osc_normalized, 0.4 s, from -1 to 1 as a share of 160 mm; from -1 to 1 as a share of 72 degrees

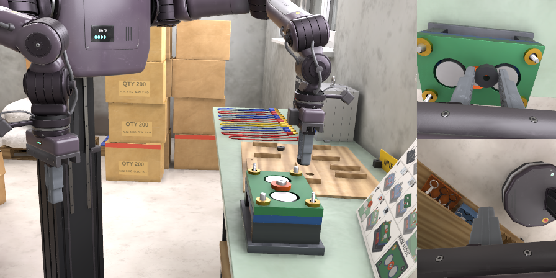R 370 -300 167, 0 0 -100, -100 0 0, 0. L 588 211 192, 0 0 -100, 69 -73 0, 31. Base. Camera 1102 -676 491, -66 71 -26, 73 69 3

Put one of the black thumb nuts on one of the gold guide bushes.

[0.001, -0.005, -0.002, 0.000, 0.000, 0.000, 0.99, 0.358, -0.314, -0.110, 0.000, 0.000, 0.000, 0.62, 0.000, 0.000, 0.000]
